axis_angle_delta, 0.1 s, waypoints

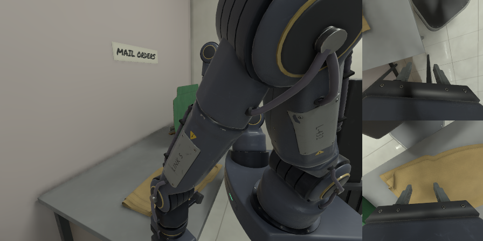R 256 -257 77, 4 5 -100, 70 71 6, 57. L 357 247 78, 5 -5 -100, -70 71 -7, 57. Base. Camera 302 543 520, 8 -96 -27, -100 -7 -2

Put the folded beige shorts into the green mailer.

right position: -0.1 0.0 0.0; rotation: 0.61 -0.79 -0.02 0.7
left position: 0.0 0.0 0.0; rotation: -0.01 -0.97 0.23 0.1
base: 0.0 0.0 5.7
